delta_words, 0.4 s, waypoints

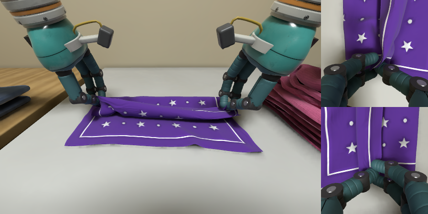R 141 134 233, -14 96 26, 2 -26 97, 0, tips 0 -3 143, 12 3 146, -12 2 147. L -142 135 260, 10 95 28, 3 28 -96, 0, tips 0 8 144, 12 -3 147, -12 -2 146. Base. Head 0 31. Camera 178, 0 52 85, 100 0 0

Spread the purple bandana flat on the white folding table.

R right 1 down 9 near 13 tipnear 1 cw 1 tipright 2t500525484i500478487m500477486 L left 2 down 9 near 3 tipnear 2 tipleft 1t500474483i500524486m500521487 B500500500
